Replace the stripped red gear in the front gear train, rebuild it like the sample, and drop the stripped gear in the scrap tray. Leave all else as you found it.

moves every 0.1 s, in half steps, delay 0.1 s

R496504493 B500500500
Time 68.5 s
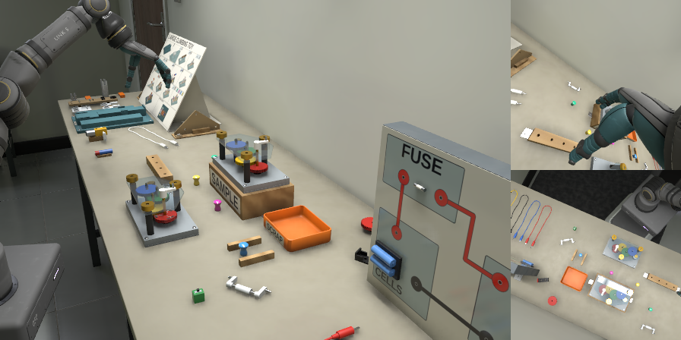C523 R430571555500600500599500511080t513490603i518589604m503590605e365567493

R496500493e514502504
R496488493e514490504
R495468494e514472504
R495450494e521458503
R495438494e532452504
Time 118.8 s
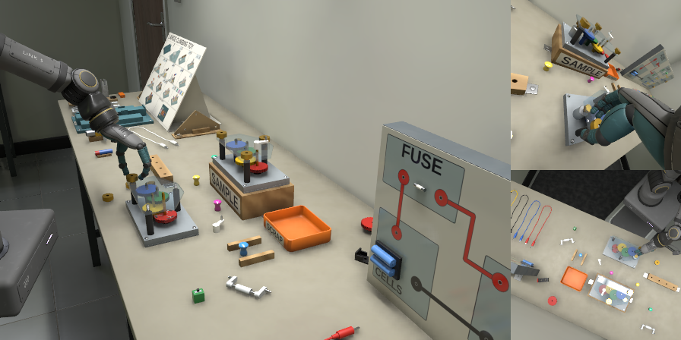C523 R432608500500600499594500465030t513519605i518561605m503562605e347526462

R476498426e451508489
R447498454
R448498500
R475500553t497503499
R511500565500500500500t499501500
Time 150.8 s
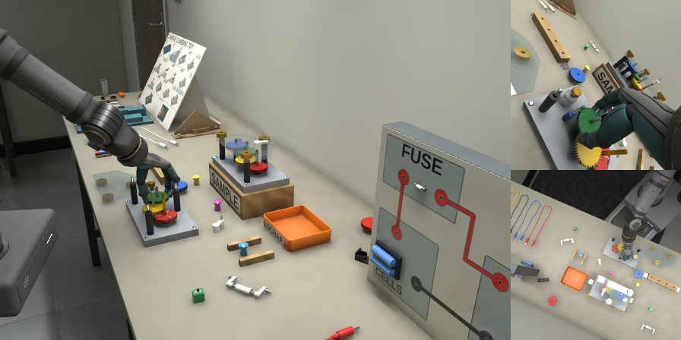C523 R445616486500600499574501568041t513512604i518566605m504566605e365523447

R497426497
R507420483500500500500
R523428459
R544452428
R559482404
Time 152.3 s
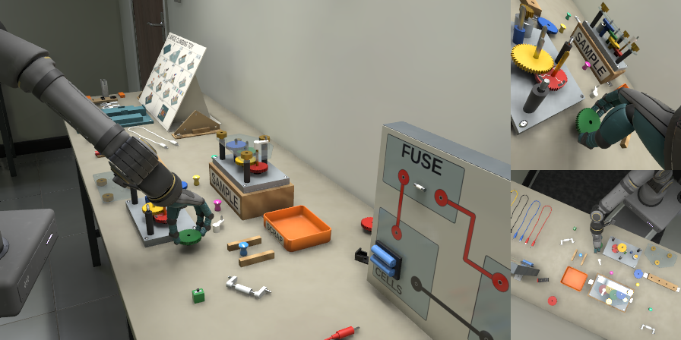C523 R466622454500600500573500568041t513512605i518566605m503565605e386529444

hold
hold
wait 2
R499502498
hold
hold
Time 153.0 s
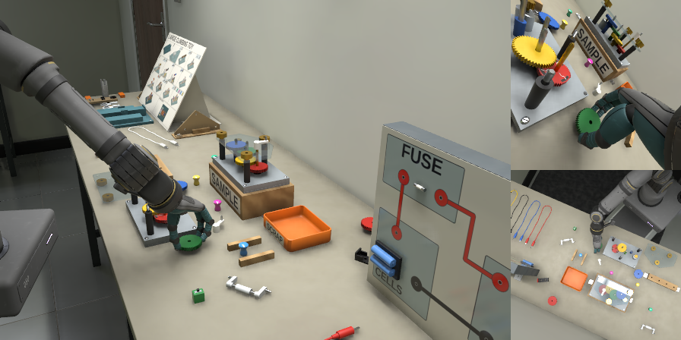C523 R466624454500600500573500568041t513512605i518566605m503565605e387529444

R497502500t501506500i500496500m500498500
Rt500501500i500500501m500500501
Rt500499500i500501500m500501500
Rt500499500i500502500m500502500
Rt500498500i500502499m500502499
Rt500497500i500503500m500503500
Rt500494500i500506500m500507500
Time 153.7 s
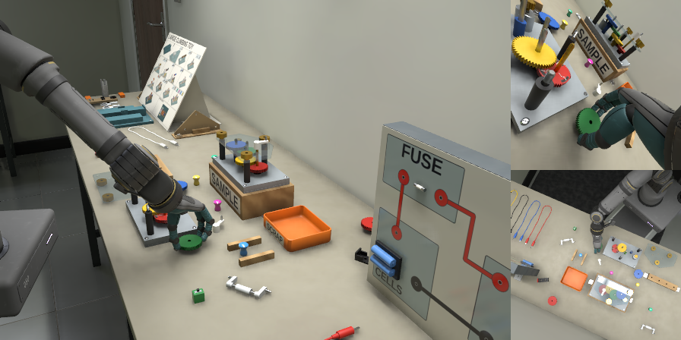C523 R466624454500600500573500568045t513510605i518568605m503567605e387529444

hold
hold
hold
R499490498
R497472497
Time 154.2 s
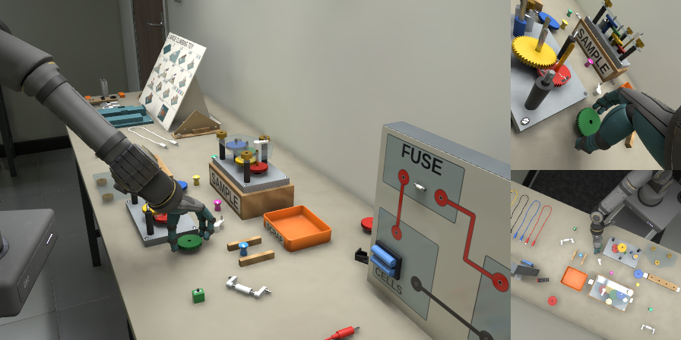C523 R466624454500600500573500568056t512505605i518574605m503574605e387529444

R494442502500504500500
R484416512500510500500
R467404532500516500500
R446410554500522500500
R429434574500526500500
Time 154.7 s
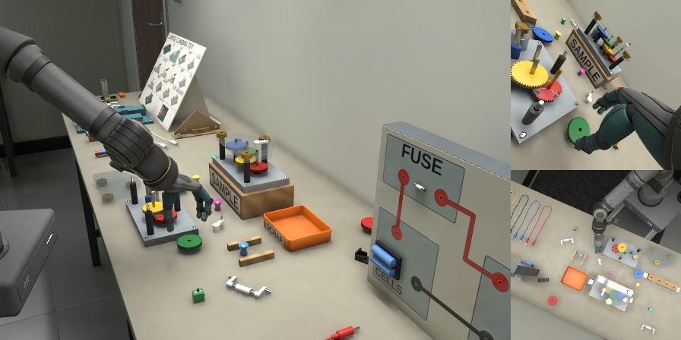C523 R464612456500600500576500565057t513504605i518574605m503574605e377526445

R417462588500528500500
R416498589500530500500
R422532581502530499500
R442560561503524500500
R465574533503516500500
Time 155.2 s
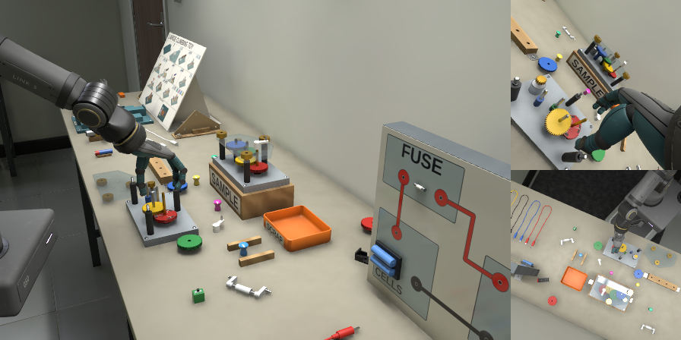C523 R449605474500600499588500548057t513504605i518574605m503574605e356523445

R484570512501508502500i499499500
R494556500t500504500i499497500m500498500
R497536497t500501500i500498500
Rt500502500i500499500m500499500
Rt500506500i500496500m500497500
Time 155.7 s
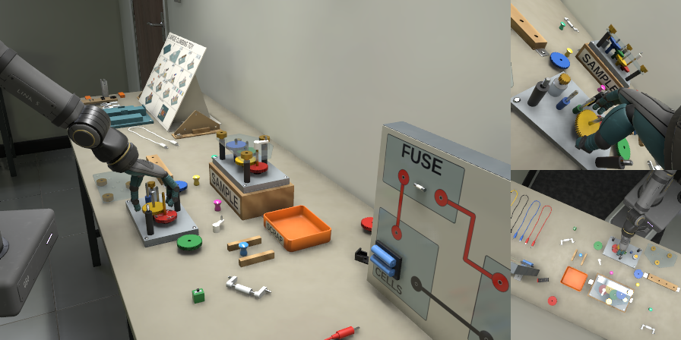C523 R444618479500600500591500542054t513506605i518572605m503573605e360523446

Rt500501500i500499500m500499500
Rt500505500i500496500m500497500
Rt500498500i500502500m500501500
hold
Rm500501500
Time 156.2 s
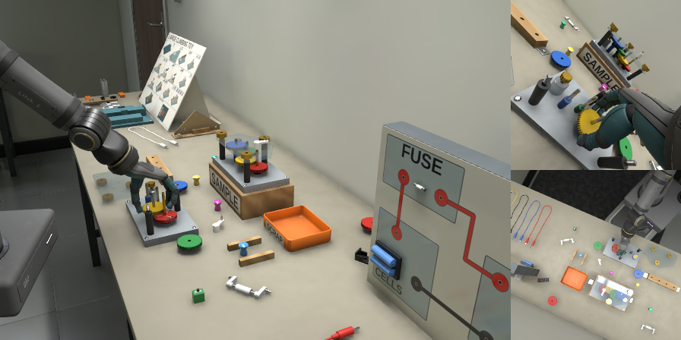C523 R444618479500600500591500542049t513509605i518570605m503571605e361523446

R499504493
hold
hold
hold
Rt500502500i500497500m500497500
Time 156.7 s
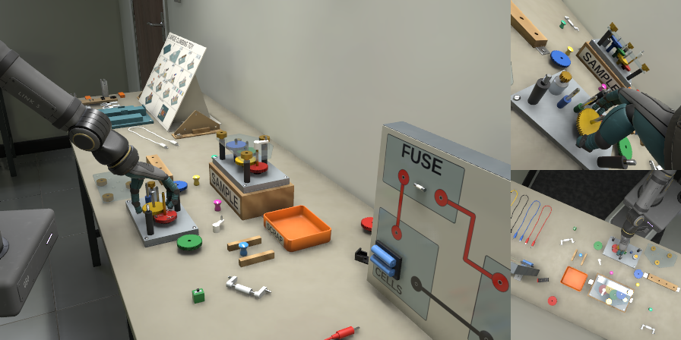C523 R445618478500600500591500542052t513507605i518572605m503572605e361523446

Rt500504500i500495500m500495500
Rm500499500
Rt500504500i500495500
Rt500499500i500495500
Ri500499500
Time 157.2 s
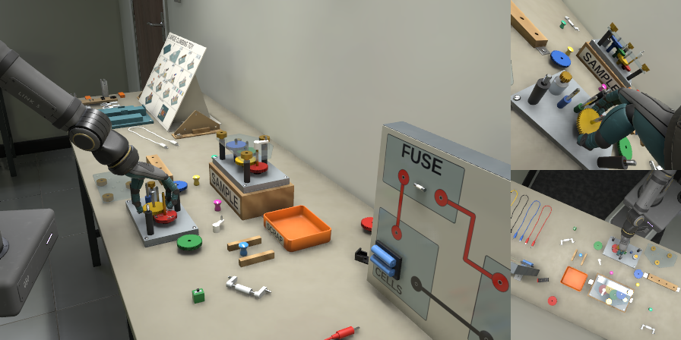C523 R445618478500600500591500542046t513510605i518567605m504571606e361523446

Rt500504500i500498500m500497500
Rt501509499i500496499m500496499
R498498494t501512499i500493499m500495499
R498482494t501510499
R499458496t500510499i500491499m499494499
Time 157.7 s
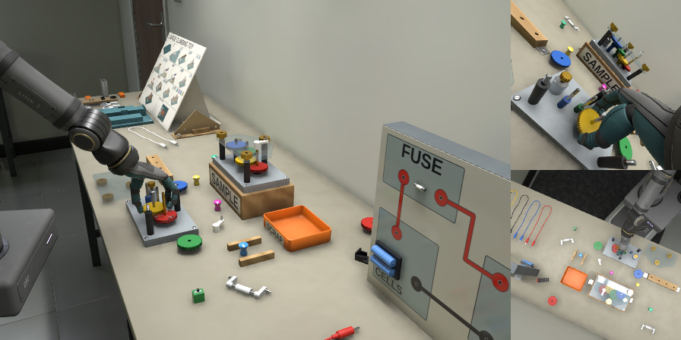C523 R445618478500600500591500542044t513512605i518566605m504570605e361523446

R499436496
R499420493t500511499i499490499
R497414479
R497416457
R497442423
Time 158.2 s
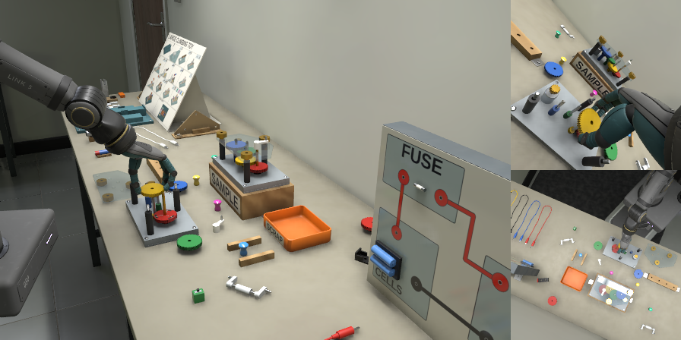C523 R445605478500600500591500542041t512512605i518565605m503566605e352523445

R495478393
R496520376
R495554378
R495584393
R496602413
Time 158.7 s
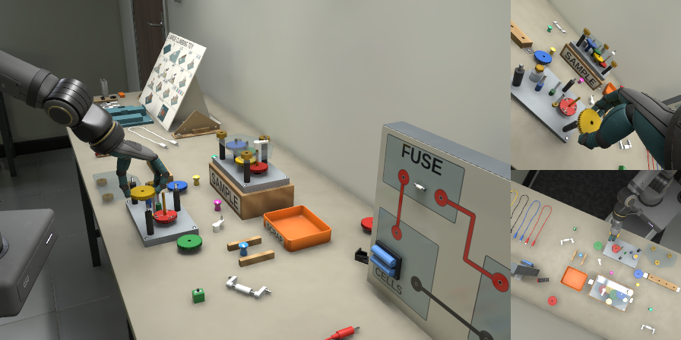C523 R444601458500600501591500542041t512512605i518565606m503566605e348524441

R496608440
R497600463
R497576481
R498552491t502511498m501498500
R499526496
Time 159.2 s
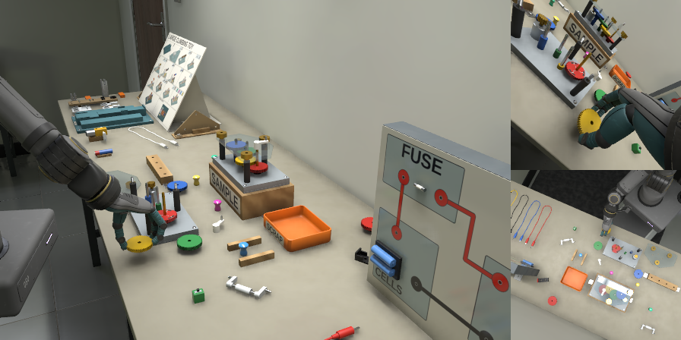C523 R444622446500600500591500542041t512512605i518565606m503566605e363523442

R497512497
Rt502508499i499493499m500499500
hold
R499502498
Rt501509499
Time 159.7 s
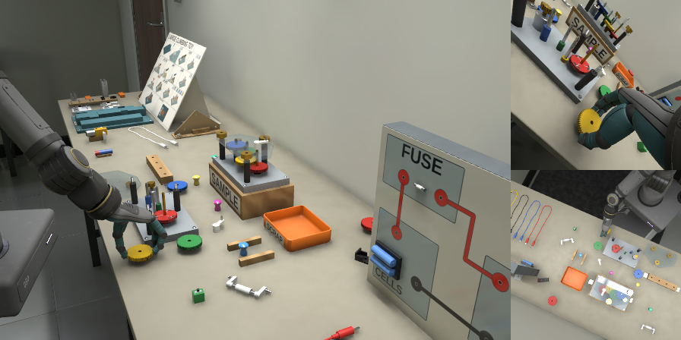C523 R444625445500600500591500542041t513512604i518565606m504566605e365523443

Rt500510499i500492499
Rt500512499i500491499m500498500
hold
hold
R497502500t501507500i500493499m500499500
